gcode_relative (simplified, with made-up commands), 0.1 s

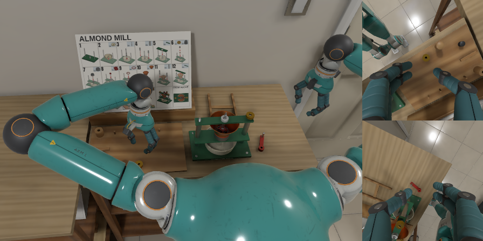R 393 -292 223, 0 0 -100, -90 -45 -1, 42, tips 0 -30 145, 12 29 147, -12 29 147. L 332 277 143, -14 8 -99, 57 82 -1, 42, tips 0 30 145, 12 -29 146, -12 -29 147. Base. Camera -191 207 890, 63 -8 -77, -9 -100 2

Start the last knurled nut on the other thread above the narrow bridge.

T2 G91 G1 X-0.7 Y4.9 Z-17.4 A0.1 B0.2 C5.9 S42.4
